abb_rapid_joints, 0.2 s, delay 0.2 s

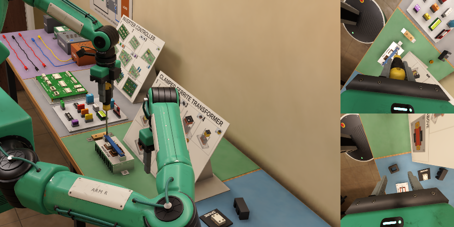R joints 106 68 -86 125 -73 102 -22, 438 -313 181, 0 1 -100, 99 -16 -1, 60. L joints 144 17 -130 106 140 -66 170, 499 61 220, 0 0 -100, 93 36 0, 31. Torso joints 498. Camera -213 -1099 922, 57 66 -49, 77 -63 6
T_ROB_R: MoveAbsJ [106.4,67.9,-85.9,124.7,-73.2,101.5,-22.1], vmax, fine, tool0;
T_ROB_R: g_MoveTo 60.2;
T_ROB_L: MoveAbsJ [144.5,16.6,-130.3,106.0,139.6,-66.0,170.0], vmax, fine, tool0;
T_ROB_L: g_MoveTo 31.4;
Set_torso [498.5];

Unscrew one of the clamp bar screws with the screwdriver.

T_ROB_R: MoveAbsJ [106.5,68.0,-85.9,124.7,-73.1,101.6,-22.1], vmax, fine, tool0;
T_ROB_L: MoveAbsJ [137.2,21.4,-120.5,105.8,130.7,-72.8,128.1], vmax, fine, tool0;
T_ROB_L: g_MoveTo 0.0;
